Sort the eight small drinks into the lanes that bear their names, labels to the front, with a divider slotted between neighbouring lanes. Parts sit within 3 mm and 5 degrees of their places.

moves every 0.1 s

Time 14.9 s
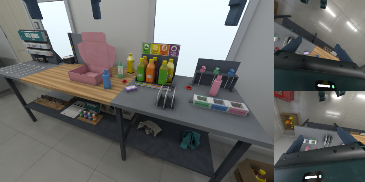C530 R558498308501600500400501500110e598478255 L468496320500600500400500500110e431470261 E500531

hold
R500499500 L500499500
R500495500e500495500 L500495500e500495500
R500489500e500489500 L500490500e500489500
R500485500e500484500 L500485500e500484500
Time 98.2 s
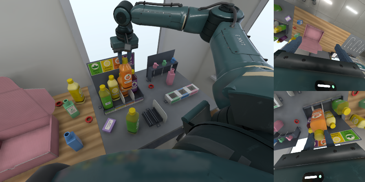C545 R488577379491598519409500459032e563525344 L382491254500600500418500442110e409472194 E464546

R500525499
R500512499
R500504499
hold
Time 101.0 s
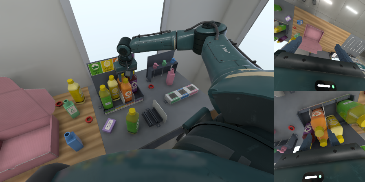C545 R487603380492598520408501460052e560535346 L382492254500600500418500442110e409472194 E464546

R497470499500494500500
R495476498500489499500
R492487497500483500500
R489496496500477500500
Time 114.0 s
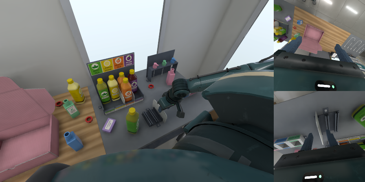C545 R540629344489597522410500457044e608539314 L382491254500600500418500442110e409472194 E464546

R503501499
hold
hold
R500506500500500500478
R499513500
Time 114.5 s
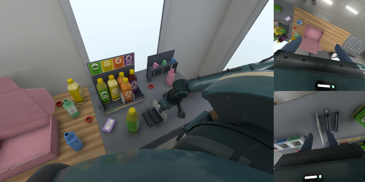C545 R540630344489597522410500457044e609539314 L382491254500600500418500442110e409472194 E464546

R500517500
R500518501
R500516500
R499512500
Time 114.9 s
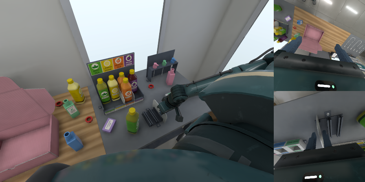C545 R540638344489597522410500457022e605540319 L382491254500600500418500442110e409472194 E464546

R500506500
R500502500
hold
hold
R500500500500500500478
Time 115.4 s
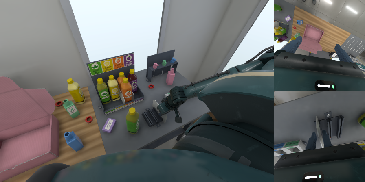C545 R540640344489597522410500457022e604540320 L382491254500600500418500442110e409472194 E464546

hold
hold
hold
hold
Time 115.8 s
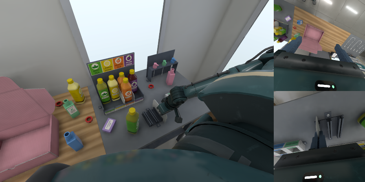C545 R540640344489597522410500457003e604540320 L382491254500600500418500442110e409472194 E464546

hold
R500495500
R500488500
R498481500
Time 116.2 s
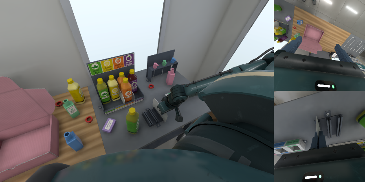C545 R540636344489597522410500457002e605540318 L382491254500600500418500442110e409472194 E464546

R494476500
R484474500
R472474501
R461471501
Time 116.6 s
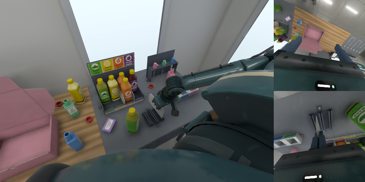C545 R531624344489597522410500457002e605539319 L382491254500600500418500442110e409472194 E464546

R455469500
R452467500
R452466500
R452466500
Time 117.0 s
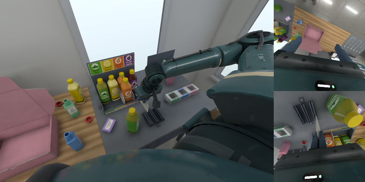C545 R510609344490597522410500457002e590537333 L382491254500600500418500442110e409472194 E464546

R451467500
R451466500
R452466500
R452467504
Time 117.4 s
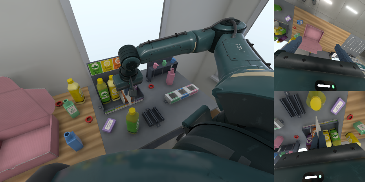C545 R489594345490597522410501456002e570532343 L382491254500600500418500442110e409472194 E464546

R452470511
R455477522
R463486533
R471498538
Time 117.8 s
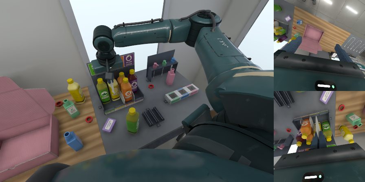C545 R470585356490597522410500457002e552528346 L382491254500600500418500442110e409472194 E464546

R480512537e481504501
R486528530
R492543520
R497555511
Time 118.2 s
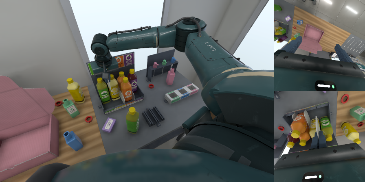C545 R465596367490597522410500457002e544532347 L382490254500600500418500442110e410472195 E464546

R500559504e492525500
R501557500e492523499
R501553499
R502543499
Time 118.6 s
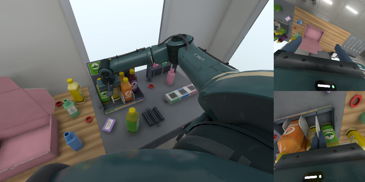C545 R464623368490597522410500457002e540544347 L382491254500600500418500442110e409472194 E464546

R501529500
R501516500
hold
R500501499
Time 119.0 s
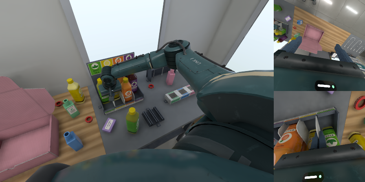C545 R465629368490597522410500457002e539549346 L382491254500600500418500442110e409472194 E464546

hold
R500500500
R500501501
R498503502
R497506502
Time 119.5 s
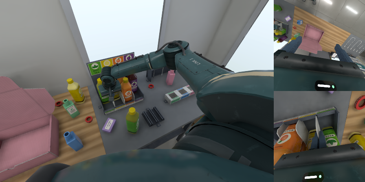C545 R464631368490597522410500456002e539549346 L382491254500600500418500442110e409472194 E464546

R498507501
R500508500
R501509500
R501511500
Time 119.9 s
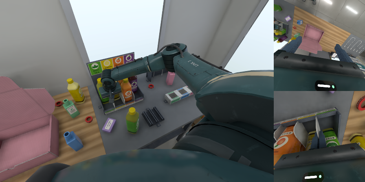C545 R464634368489597522410500457002e538551345 L382491254500600500418500442110e409472194 E464546

R500511500
R500510500
R500507500
R500504500
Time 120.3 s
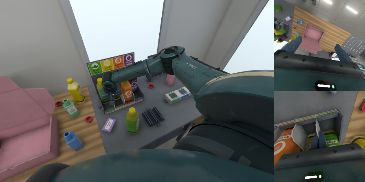C545 R464638368490597522410500457002e537554345 L382491254500600500418500442110e409472194 E464546

hold
R500501500500501500500
hold
hold
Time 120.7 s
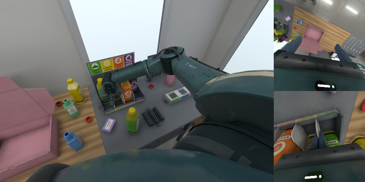C545 R464638368490597522410500457002e536554345 L382491254500600500418500442110e409472194 E464546

R500501500500500500540
R500501500500500500540
R500500500500500500540
R500500500500500500538
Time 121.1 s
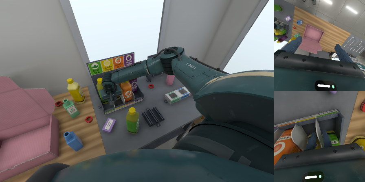C545 R464639368490597522410500457023e536554345 L382491254500600500418500442110e409472194 E464546

hold
R500500500
hold
hold
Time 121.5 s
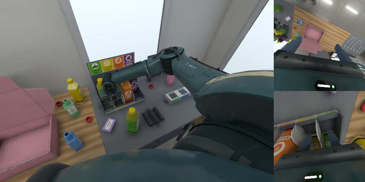C545 R464639368490597522410500457052e536554345 L382491254500600500418500442110e409472194 E464546

R500495500e500494501
R500487500e502490502
R501480499e505487503
R503477497500499500500
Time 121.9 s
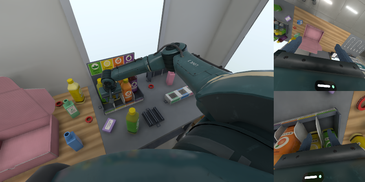C545 R464633368490597523410500457052e537551346 L382491254500600500418500442110e409472194 E464546

R507476492500496500500
R514477484499493500500
R521475475499490500500
R526471469499488499500
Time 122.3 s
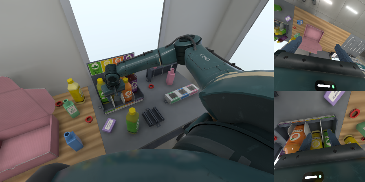C545 R471621359487597520416500446052e547545347 L382491254500600500418500442110e409472194 E464546

R528469466499487499500
R529469465499487499500e535481497
R529468465499487499500
R530467464499486499500
